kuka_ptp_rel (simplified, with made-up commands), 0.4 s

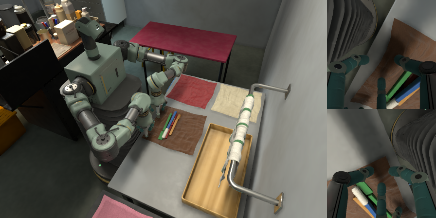R joints 91 36 -93 131 -124 106 119, 362 -127 831, 0 1 -100, -55 84 0, 33, tips 0 -25 147, 21 12 146, -21 12 147. L joints 76 19 -77 125 -143 131 116, 354 39 821, -2 0 -100, 50 86 -1, 55, tips 0 36 146, 30 -17 147, -31 -18 146. Torso joints 248. Base. Camera 775 -720 1769, -31 61 -73, 91 41 -4

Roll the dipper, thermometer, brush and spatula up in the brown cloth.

R: PTP_REL {A1 0.94, A2 3.39, A3 -1.08, A4 0.38, A5 0.83, A6 -1.11, A7 -7.23}
R: GRIP(43.1)
R: SET_thumb({thumb_x 0.0, thumb_y -3.5, thumb_z 0.0})
R: SET_index({index_x 3.9, index_y 1.1, index_z 0.0})
R: SET_middle({middle_x -3.7, middle_y 2.4, middle_z 0.0})
L: PTP_REL {A1 -0.03, A2 -1.78, A3 -0.41, A4 -1.67, A5 0.02, A6 0.04, A7 0.20}
L: GRIP(70.1)
L: SET_thumb({thumb_x 0.0, thumb_y 4.9, thumb_z 0.1})
L: SET_index({index_x 5.0, index_y -2.9, index_z 0.1})
L: SET_middle({middle_x -5.0, middle_y -2.9, middle_z 0.1})
